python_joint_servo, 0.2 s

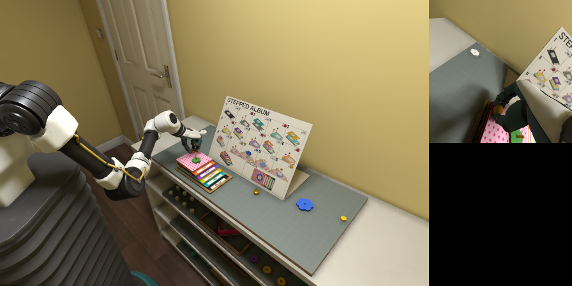R joints 10 18 91 -8 -74 46, 478 -411 884, 0 1 -100, 71 -70 0, 12, tips 11 32 124, 25 57 125, 6 60 126, -10 41 57, -21 41 52. Torso joints 440. Base. Camera -468 -675 1558, 82 14 -56, 11 -99 -8
arm.servo_j([0.173, 0.312, 1.581, -0.142, -1.290, 0.807])
arm.gripper.move(0.012)
arm.move_thumb(0.011, 0.032, 0.124)
arm.move_index(0.025, 0.057, 0.125)
arm.move_middle(0.006, 0.060, 0.126)
arm.move_ring(-0.010, 0.041, 0.057)
arm.move_little(-0.021, 0.041, 0.052)
torso.move(0.440)
base.move(0.000, 0.000, 0.000)

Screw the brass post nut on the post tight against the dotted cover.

arm.servo_j([0.190, 0.288, 1.559, -0.200, -1.320, 0.869])
arm.gripper.move(0.000)
arm.move_thumb(0.020, 0.058, 0.113)
arm.move_index(0.022, 0.046, 0.121)
arm.move_middle(0.005, 0.043, 0.118)
arm.move_little(-0.021, 0.042, 0.051)
